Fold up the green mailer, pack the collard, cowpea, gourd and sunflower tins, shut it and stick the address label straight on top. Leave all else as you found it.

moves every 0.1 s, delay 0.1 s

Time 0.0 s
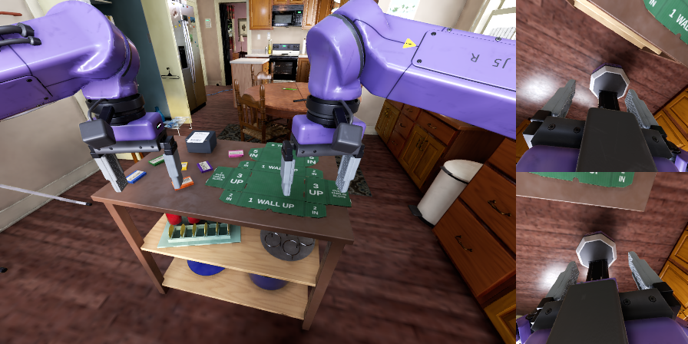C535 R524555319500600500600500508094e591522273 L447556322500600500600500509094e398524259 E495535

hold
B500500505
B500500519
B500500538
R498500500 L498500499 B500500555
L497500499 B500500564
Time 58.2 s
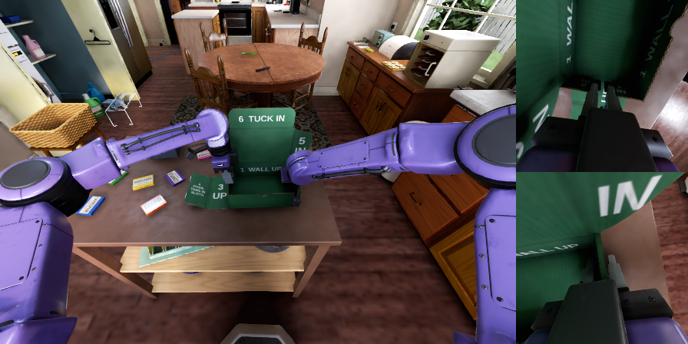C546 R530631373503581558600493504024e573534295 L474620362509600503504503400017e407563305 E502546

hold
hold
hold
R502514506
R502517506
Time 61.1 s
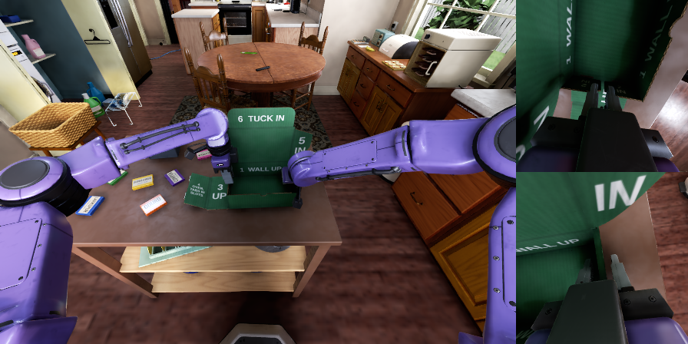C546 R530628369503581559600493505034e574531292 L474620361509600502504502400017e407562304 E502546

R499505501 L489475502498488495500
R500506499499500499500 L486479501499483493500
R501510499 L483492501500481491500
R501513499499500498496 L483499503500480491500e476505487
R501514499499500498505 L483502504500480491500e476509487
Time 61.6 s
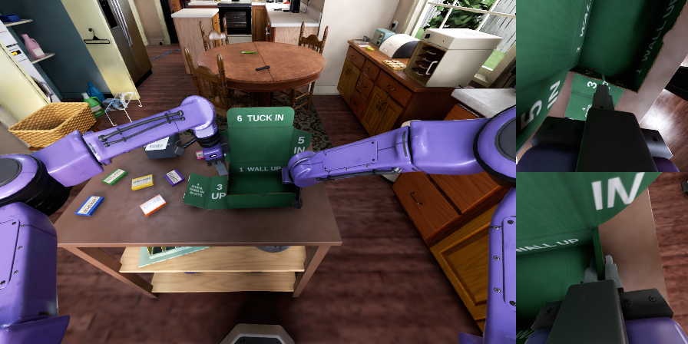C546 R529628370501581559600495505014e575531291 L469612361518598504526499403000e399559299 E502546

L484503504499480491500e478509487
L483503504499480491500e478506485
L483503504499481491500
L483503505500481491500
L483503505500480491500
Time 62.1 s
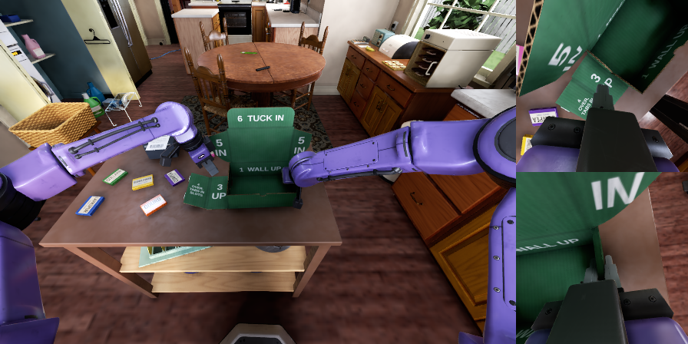C546 R530628370501581559600495505014e575531292 L461613362530595511554493416000e389562292 E502546

L482503505500480491500
L482502505499480491500
L482502505499480491500
L483502505499480491500
L482503505500480492500
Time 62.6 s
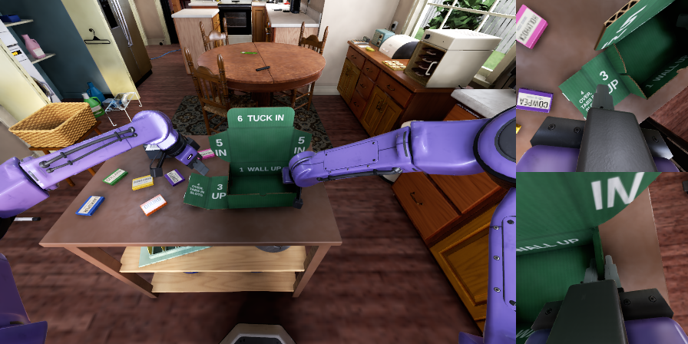C546 R530628370501581559600495505014e575531292 L453613364538590521576483437000e381564284 E502546

L482503505500481492500
L482503505500481491500e486508482
L482503505499480491500e486509481
L482503505499480491500
L481503505499480491500
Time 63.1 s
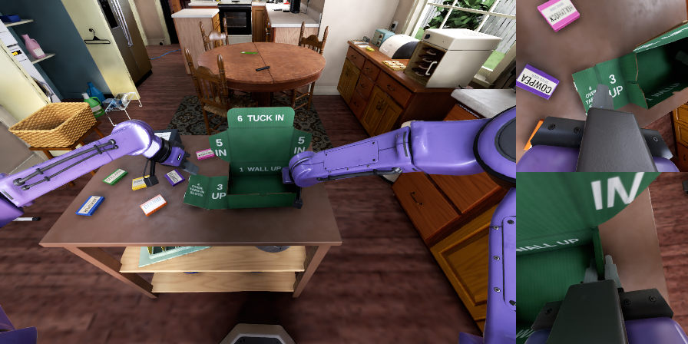C546 R530628370501581559600495505014e575531292 L446614365541585533588473460000e376566278 E502546

L481503505500480491500
L481503505500480491500
L481505505500480491500
L482510505499481492500
L485523505499485494500
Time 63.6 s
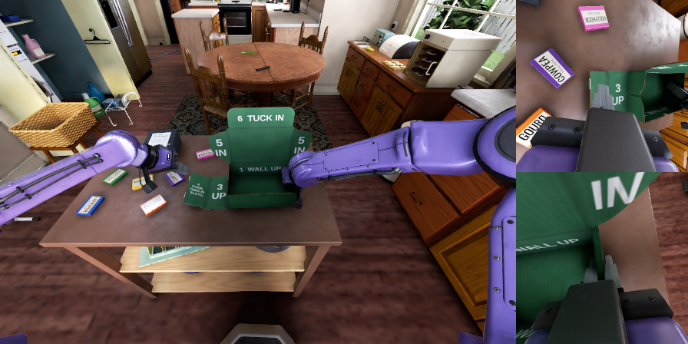C546 R530628370501581559600495505014e575531292 L437614366541579546591460489000e371568270 E502546

L489534504500489495500
L493531503500494497500
L497519502
L499507502500499500500
hold
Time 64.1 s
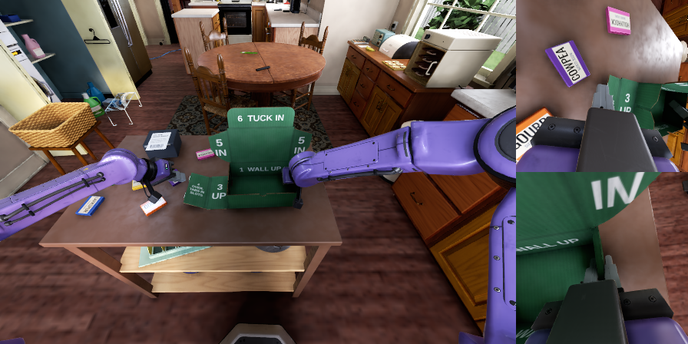C546 R530628370501581559600495505014e575531292 L432625367539576552588453504000e370571267 E502546

hold
hold
L499512503
L501522504
L514523504499500496500
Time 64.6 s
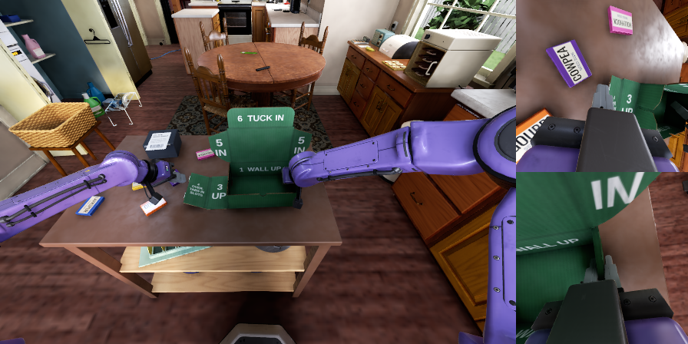C546 R529628370501581559600495505014e575531292 L432628368538576552588453504000e370571268 E502546

L530514504500500492500
L538507503500500489500e505506513
L536503503501500488500
R498513501 L531507501500501490500
L519504505500500494500
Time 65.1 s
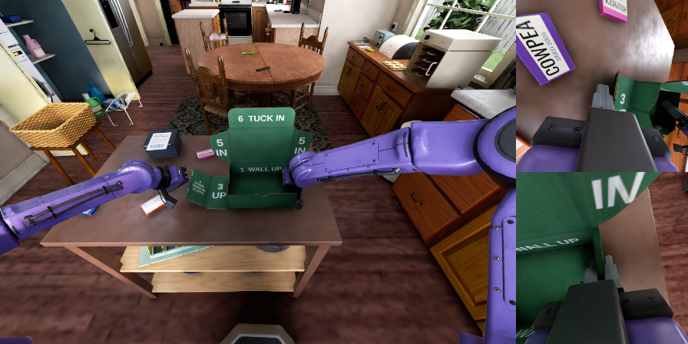C546 R530628370501581559600495505014e575531292 L444632368548570552581441504000e372573272 E502546

L509500503500500496500
L504496502500500497500
L503491502500500496500
L504486502500500495500
L507482503500500495500
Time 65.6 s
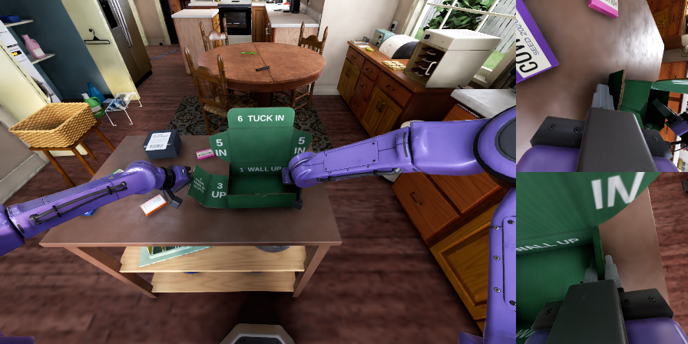C546 R530628369501581559600495505014e575531292 L448629369553566553577436504000e373574273 E502546

L511479503500500495525
L513480504500500495500
L514485504500500494540
L516491504500500494525
L517495504500500495500
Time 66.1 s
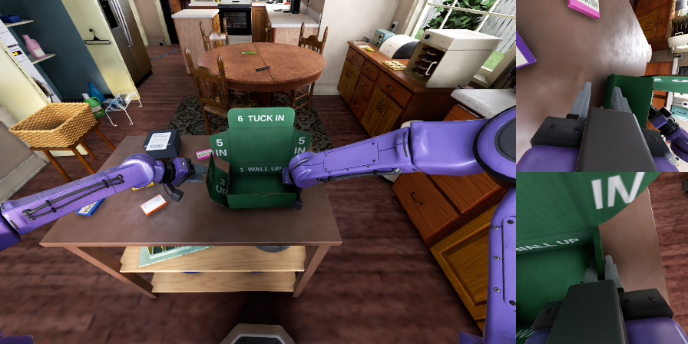C546 R530628369501581559600495505014e575531292 L454620369559561553571429503050e373572274 E502546

L514498503500500496500
L509501503
hold
L501503502
hold
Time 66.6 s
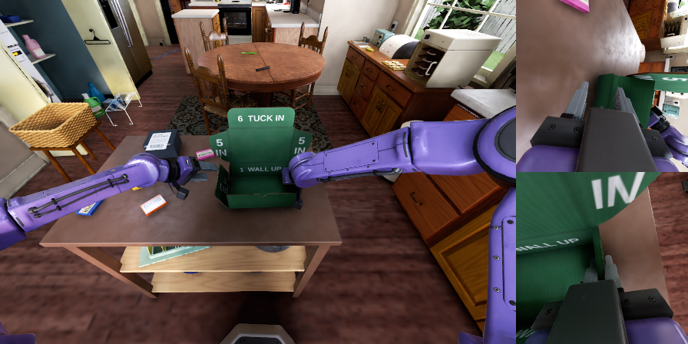C546 R530628369501581559600495505014e575531292 L457619369561559553568426503050e374572275 E502546

hold
L514498503
L527494504500500499500e509498515
L537493504500500500500
L537497504500499502500
L532502504501499509500
L524505503501498516500
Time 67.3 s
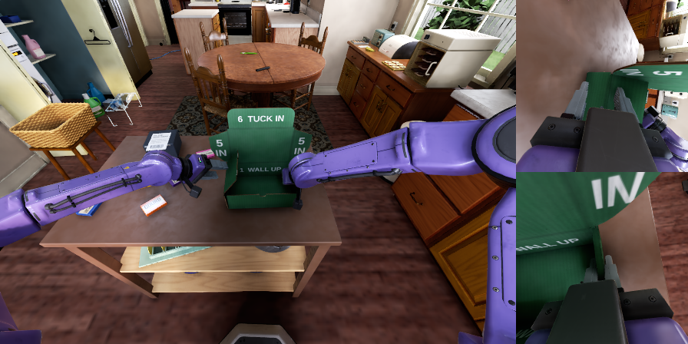C546 R530629369501581559600495505014e575531292 L468617370561559554568427503050e378570281 E502546

L517507503501498521500
L510510503501498523500
L506512503501499523500
L503513503501499523500e523489519
L503513503501499523500
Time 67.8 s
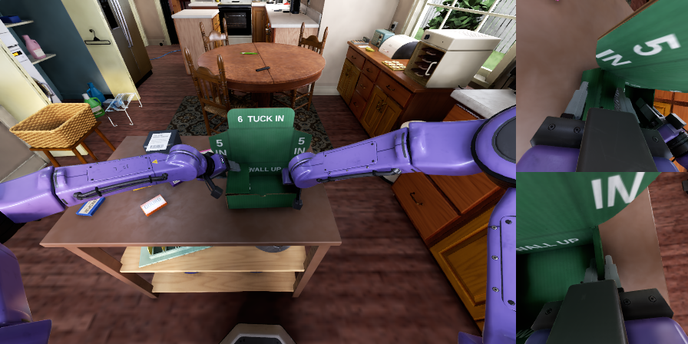C546 R529629369501581559600495505014e575531292 L475619370540572557586449504050e387563291 E502546

L503514503501498523500
L502514503501499522500
L501514502500499522500
L498513502500500522500
L496513502499500522496
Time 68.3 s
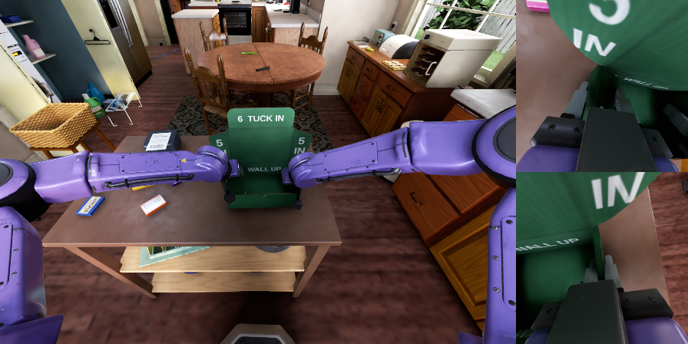C546 R530629369501581559600495505014e575531292 L477624370509580559599485505050e402556300 E502546

L492512502499500518500e521495509
L490511502499499513484e513500506
L491509502
L493508502499500503490
L494508502499500501500
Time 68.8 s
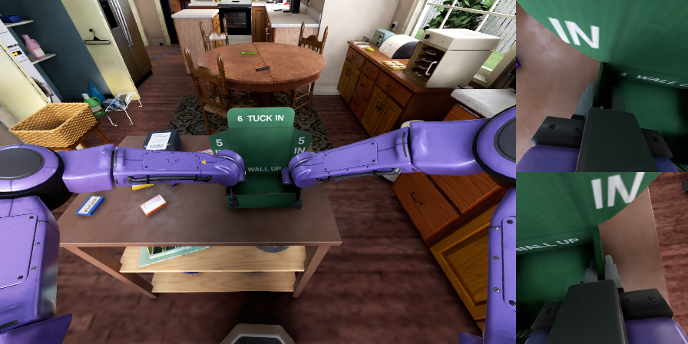C546 R529629369501581559600495505014e575531292 L473627370492580559600507505023e407555303 E502546

L496507502
hold
L497505503
hold
hold
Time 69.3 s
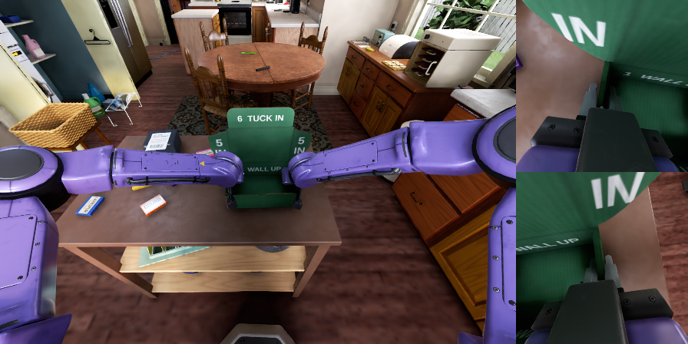C546 R529629369501581559600495505014e575531292 L473628370492580559600507504021e407555303 E502546

hold
L497509503499500500503
L497514503
L497516503
L498515504
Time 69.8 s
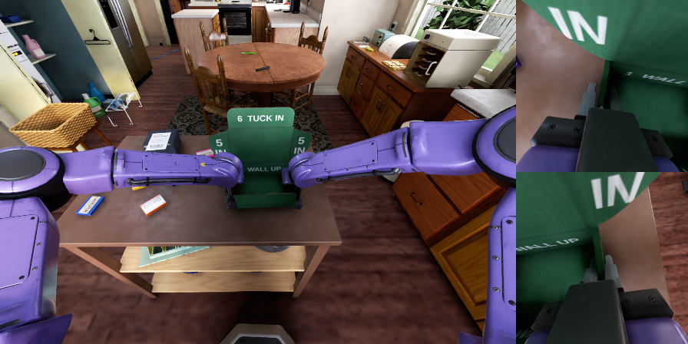C546 R529629370501581559600495505014e575531292 L473630370492581559600507504024e407556303 E502546

hold
L498514505501501500476
hold
L497512505
hold
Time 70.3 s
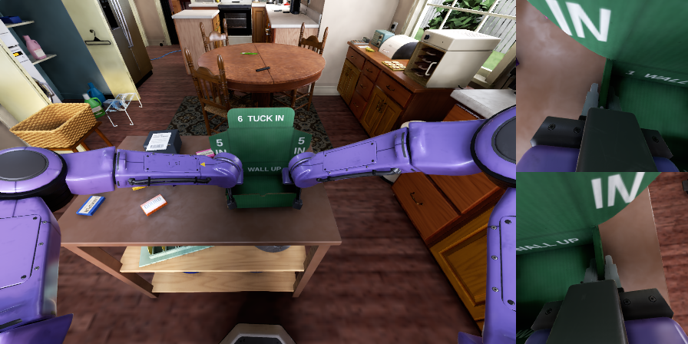C545 R530629370501581559600495505014e575531293 L473631370493582557600506504014e407556303 E502546

hold
L497516506
L497520507
L497521507
L497522507501499505510
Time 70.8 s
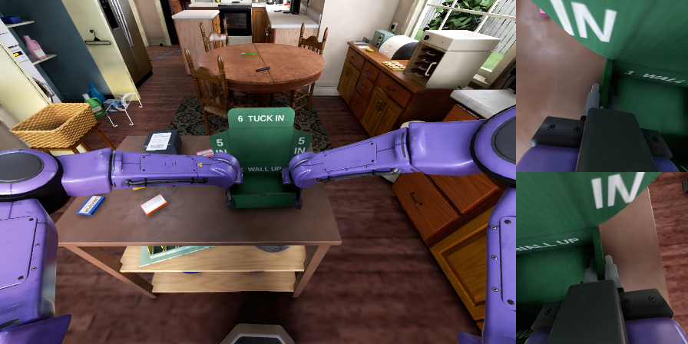C545 R530629370501580559600495505014e575532294 L473631371496582558600502503013e406557304 E502546

L497522507501499505508
hold
L497519508
L498518508
L498512506
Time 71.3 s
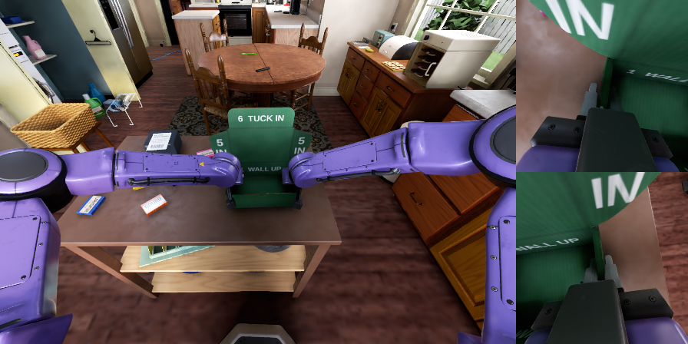C545 R530629370501580559600495505014e575532293 L473632370494583556600505503021e407557304 E502546

L499505505503499502513
L500497504e500500500
L501491504e500497499
L502490504
L501493503
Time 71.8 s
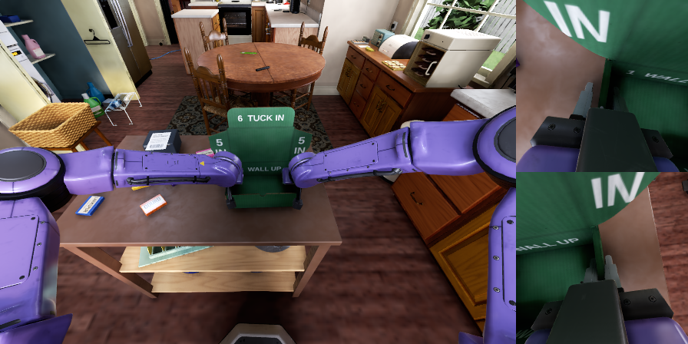C546 R529628369501580559600495505014e575531292 L473629369492582557600507504034e407555302 E502546

L501498503
hold
hold
L500502502
hold
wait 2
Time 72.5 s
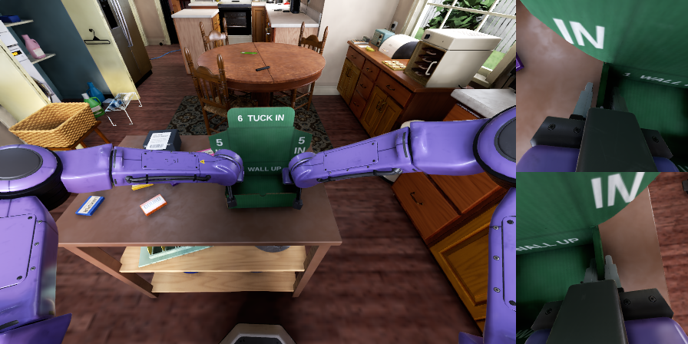C546 R529628369501581559600495505014e575531292 L473627370492581558600507504034e407555302 E502546

L499503503
hold
L499503503
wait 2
R500509502499500497526 L500484503500500500506
R500502502 L500464503
R500482502 L500446502e493478489
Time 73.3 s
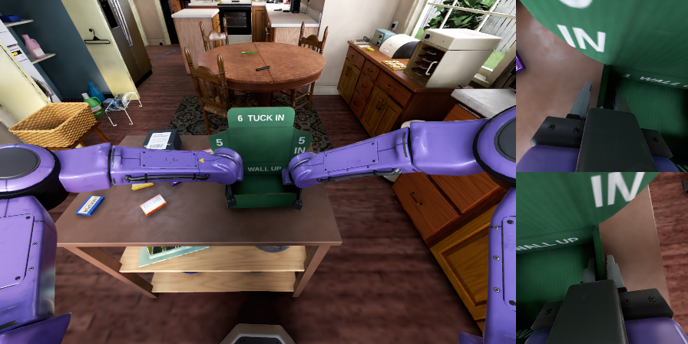C546 R530630369502581558600494505040e574531291 L473622370492581559600507504040e407552300 E502546

R500455501e509481483 L497444499499499499535
R500439499e514478478 L483462491497494498500
R502440498500499500520e518482478 L467487487493488496500
R508459495497493499500e527492482 L456505488490483494500
R515480490493487498500 L451508493489482494500
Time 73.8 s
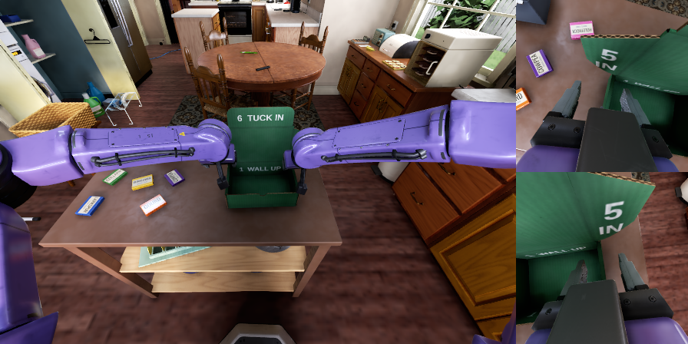C546 R530608368501581558599493508060e581524283 L463608366489585552599503515075e399547294 E502546

R521494485490483498500 L451506498490482494500
R523497484490481498500 L453504501490482495500
R523497483490481498500 L453503504490482494500e485507491
R523497483490481497500 L452502507490482494500e488507493
R523497483489481497500 L451502510490482494500e491508496
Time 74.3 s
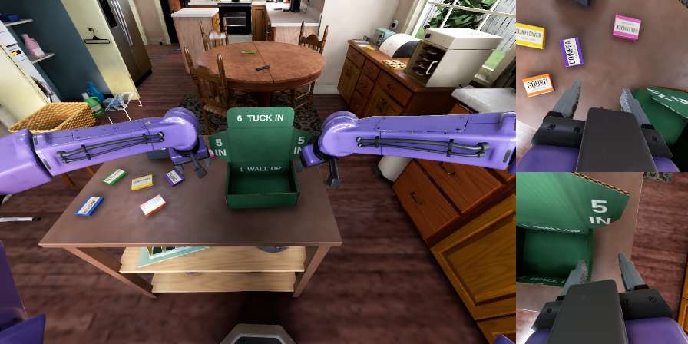C546 R540605361490589544593493536060e599530277 L441610367486593534591499542075e391549289 E502546

R523497483489481497500 L452501514490483495500e497505500
R524497483489481498500 L453502519490483495500e503506506
R524497483489481498500 L455505524490483495500e509508511
R524497483489481497500 L464518521492486495500
R524497483490481497500 L476529515495491497500
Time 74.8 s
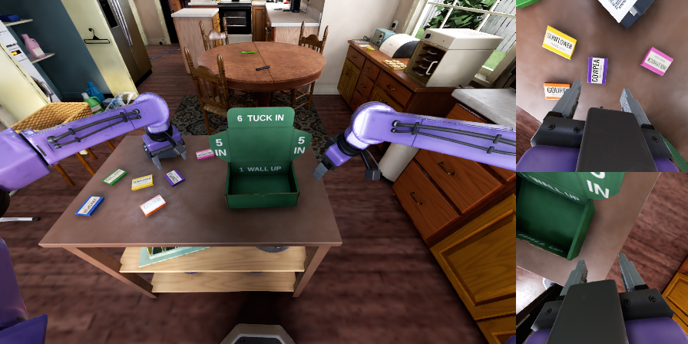C546 R550604354483595526579498561060e608536274 L422611375487598516577500563075e391551290 E502546

R524496484490482497500 L488526507498496499500
R522496485491484497500 L496513503
R516497489493489498500
R508499493496494499500
R503500498
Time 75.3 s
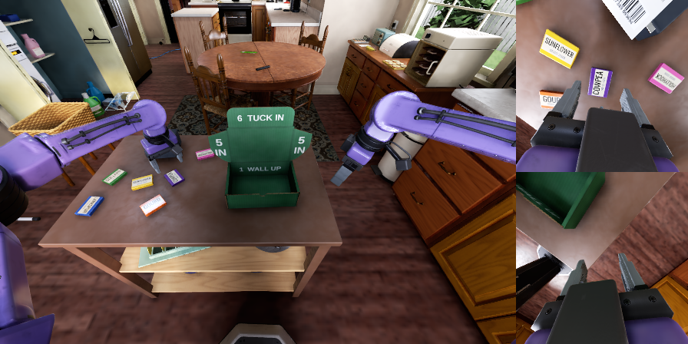C546 R559602347482598508562505578060e612540271 L418619377488599512574500568075e393555293 E502546

hold
hold
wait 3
R500500499 L500500499
R500499498 L500498498
R500498498
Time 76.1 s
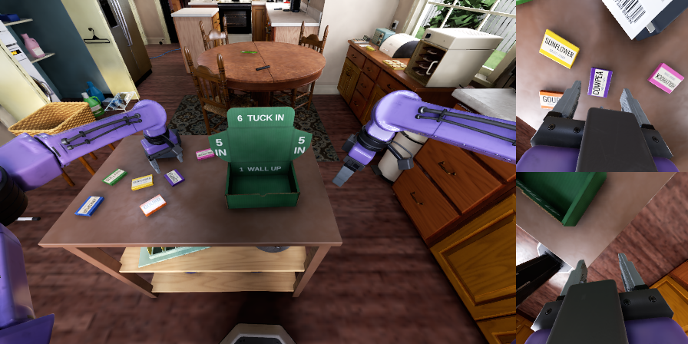C546 R560602347482598508562505579060e612540271 L418619377488599513574500568075e393555293 E502546

hold
hold
hold
L500516499
L500531497
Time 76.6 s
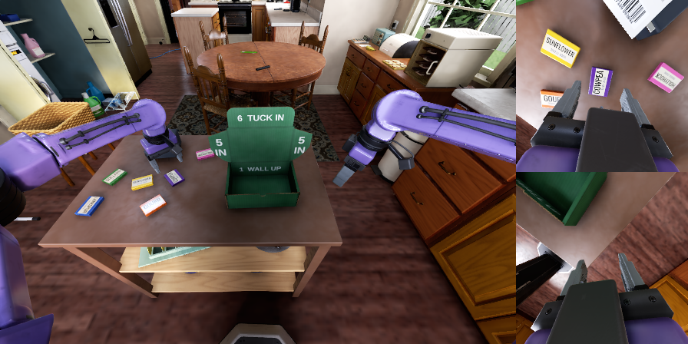C546 R559601347482598508562505579060e612539271 L418619377488598513574500568075e393555293 E502546

L500540497e497516502
L500536499e498517503
L500526500e499512502
L500517500
hold
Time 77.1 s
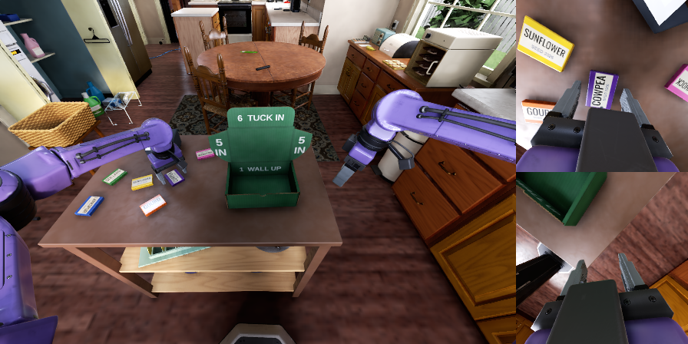C546 R560601347482598508562505579060e613539271 L418634376488599512574500568075e393561294 E502546

L500503499
hold
L500500500500500500493
hold
L500500500500500500493
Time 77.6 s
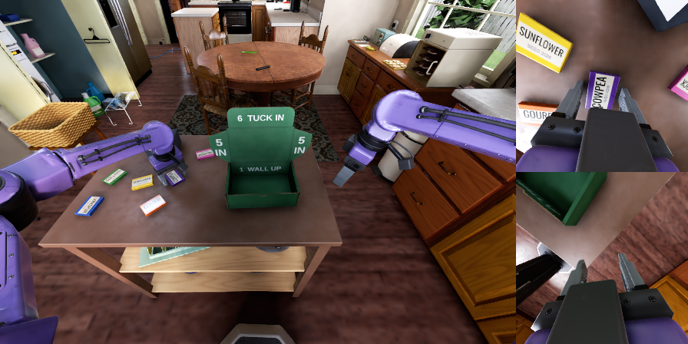C546 R559602347482598508562505579060e613539271 L418635376488599513574500568068e393561294 E502546

hold
L500500500500500500493
hold
L500500500500500500493
hold
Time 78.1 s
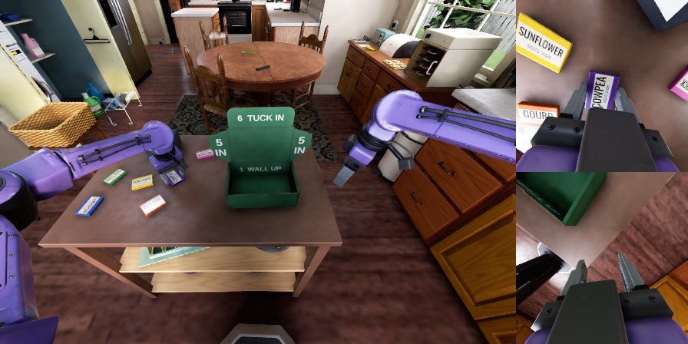C546 R559602347482598508562505579060e613539271 L418635376488599513574500568050e393561294 E502546

L500500500500500500493
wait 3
L500476500
L500453499
L503435498e499476492
L510437494500501500500e501478493
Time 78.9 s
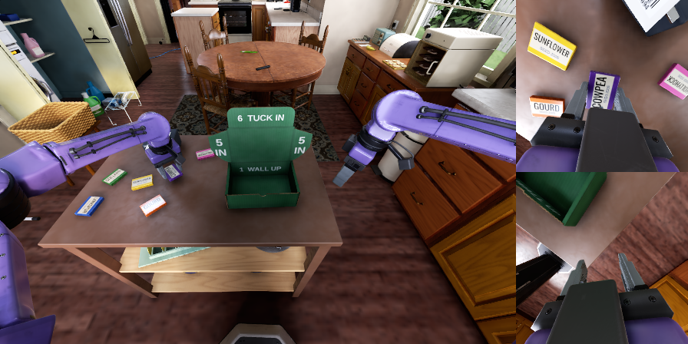C546 R560602347482598508562505579060e613539271 L418622376488598513574500567050e392555292 E502546

L526454487500504500500e502482495
L543474479500507500500e504484497
R500500500 L556490474499509500500e507487500
L561497473499510500500e511489504
L563499476499511500500e516491508
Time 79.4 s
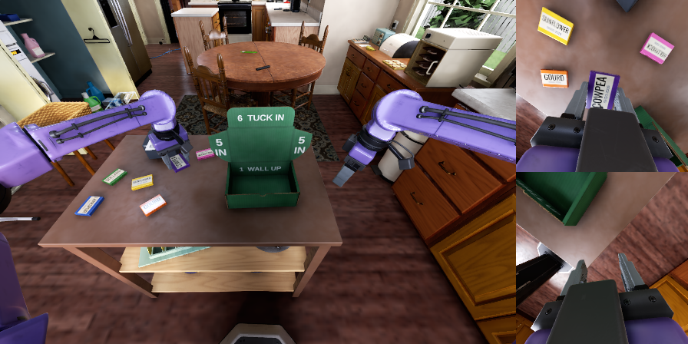C546 R559601347482598508562505579060e613539271 L434609369489598514579500561050e393549291 E502546

L564501479500511500500e520492511
L565500483500511499500e526491513
L566500485500511499500e530493515
L565500486500511499500e534494516
L566500486500511500500e537496516
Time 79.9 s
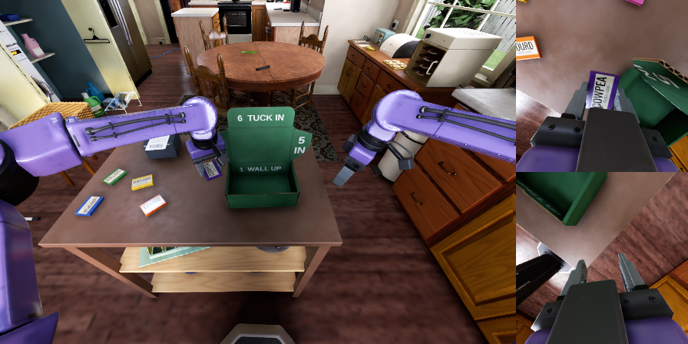C546 R559602346482598508562505579060e612539271 L466609359492598516589500545050e407545297 E502546

L566500488500511500500e541497515
L566500491500511500500e545500515
L566500495500512499500e548502513
L566500499500512499500e551506512
L564505503500511499500e553510510
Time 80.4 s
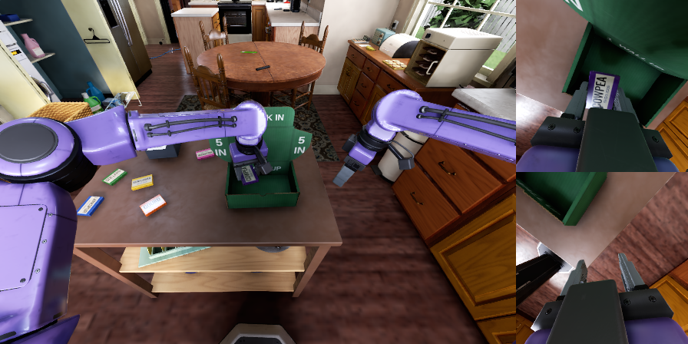C546 R559601347482598508562505579060e612539271 L496609356495599516596501528050e428544304 E502546

L559510505501510499500e551516509
L541522504501507499500e535518507
L522532503e519519506
L506538502e506519506
L500540502e502519506
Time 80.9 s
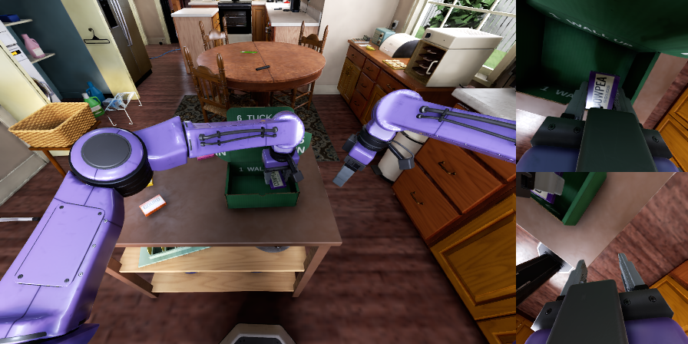C546 R559601347482598508562505579060e612539271 L513619357497599517598500519050e443552307 E502546

L499537501e501518505
L500533500
L500524500
L499515500500501500510
L499507500
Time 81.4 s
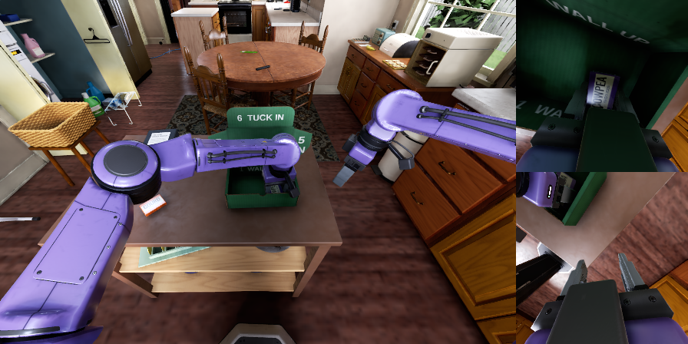C546 R559601346482598508562505579060e612539271 L513632357497598517598500519050e443558308 E502546

L499503499500500500500
hold
L500496500
L500476500
L499454500500500500514e497480496
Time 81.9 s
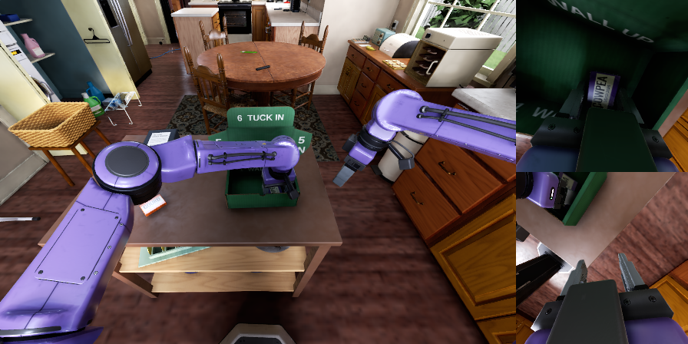C546 R559601346482598508562505579060e612539271 L513632357497599517598500518060e443557308 E502546

L494440499500502500500e490474494
L486442498500504500500e482475493
L468459496500509500500e464479493
L450479494500513500500e447490494
L438494492499517500500e433499491
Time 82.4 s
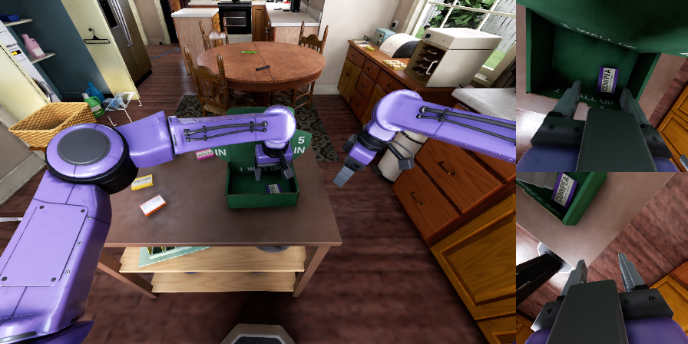C546 R559601347482598508562505579060e612539271 L503610356499598518600500509074e431547305 E502546

L434499492499518500500e433505488
L434500491499518501500e435508483
L435501491500518501500e439511479
L435502491500518501500e441513474
L435502491500518500500e444516470
